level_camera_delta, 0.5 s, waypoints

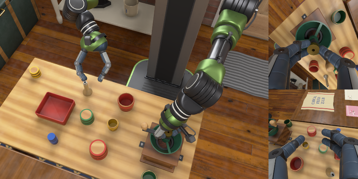R -124 721 475, -5 57 -82, -100 0 6, 38, tips 0 -28 145, 12 27 147, -12 27 147. L 134 783 302, 1 100 1, -87 1 -49, 18, tips 0 20 145, 12 -15 146, -12 -16 146. Base. Camera 990, 2 86 51, 100 -3 0

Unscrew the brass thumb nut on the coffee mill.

R500500500500500500501t500500500i500500499m500500499 L499500501499563501507t500504500i500496500m500496500 B500499500
